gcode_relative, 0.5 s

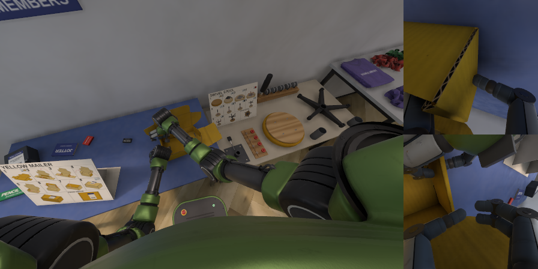R 556 177 115, 0 63 -77, -20 76 62, 13, tips 0 -15 129, 12 14 130, -12 14 130. L 505 150 23, 48 -21 -85, -5 96 -26, 6, tips 0 10 128, 12 -13 132, -12 -12 131. Base. Camera 98 -12 903, 48 -10 -87, -20 -98 0

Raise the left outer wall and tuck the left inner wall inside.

T1 G91 G1 X-2.7 Y4.2 Z-24.7 A0.0 B0.0 C0.0 S12.7
T2 G91 G1 X-0.4 Y-0.3 Z-1.3 A0.0 B0.0 C0.0 S0.0
T2 M100 (thumb) 0.0 -0.9 -1.0
T2 M100 (middle) 0.0 -0.3 1.1
